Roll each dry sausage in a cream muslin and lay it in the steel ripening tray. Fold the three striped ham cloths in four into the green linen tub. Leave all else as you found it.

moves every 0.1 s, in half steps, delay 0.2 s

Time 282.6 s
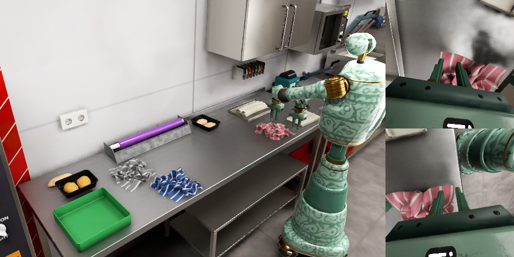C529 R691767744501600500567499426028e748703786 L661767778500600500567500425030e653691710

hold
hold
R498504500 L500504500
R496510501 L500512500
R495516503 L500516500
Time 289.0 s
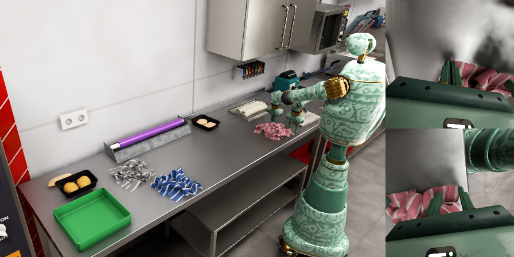C529 R688774746501600500567499426040e747705783 L661777779500600501567500425002e659696711

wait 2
R498502500
R498506500
R496510499502500502500
R498510500
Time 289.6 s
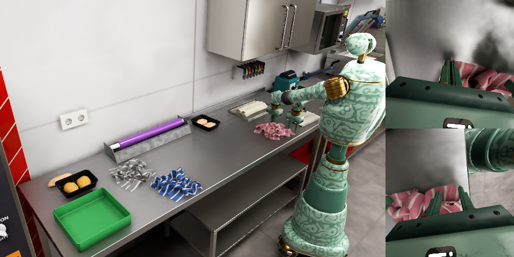C529 R688773747501600500567499426040e747705784 L661777779500600501567500425002e659696711

R498506502
R500502502
hold
hold
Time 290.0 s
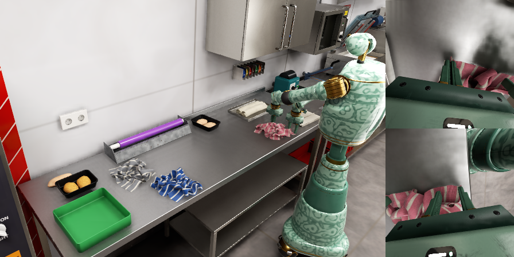C529 R687775746500600500567500426040e747706783 L661777779500600501567500425002e659696711

R500502500
R500504500
R500506500
R500506500
R500508500
